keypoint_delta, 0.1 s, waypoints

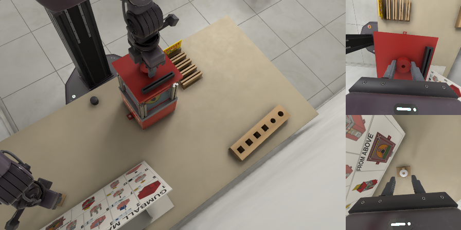R -329 915 54, 0 100 0, -95 0 31, 44. L -29 692 411, 0 100 1, 58 0 -81, 39. Base. Camera 1783, 6 93 35, 100 -7 0

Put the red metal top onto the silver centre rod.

R499500500 L500513500477499531523499467 B500500500
